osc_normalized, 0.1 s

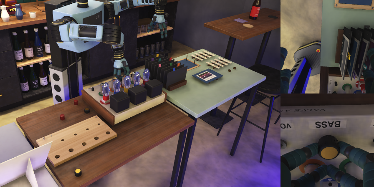R 297 54 92, 27 -5 -96, 42 91 6, 19, tips 18 -16 128, 19 20 131, -19 4 125, -19 -4 125. L 371 399 305, 0 0 -100, 93 -37 0, 112, tips 19 66 131, 19 -66 131, -19 -66 131, -19 66 131. Base. Camera 971 -1296 952, -32 78 -54, 91 41 7

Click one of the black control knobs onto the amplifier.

[-0.004, -0.001, 0.038, 0.000, 0.000, 0.000, 0.92, 0.001, -0.006, 0.007, 0.000, 0.000, 0.000, 0.000, 0.000, 0.000, 0.000, 0.000, 0.000, 0.002, 0.000, -0.001, 0.000, 0.000, 0.000, -1.00, 0.000, 0.000, 0.000, 0.000, 0.000, 0.000, 0.000, 0.000, 0.000, 0.000, 0.000, 0.000, 0.000, 0.000, 0.000]
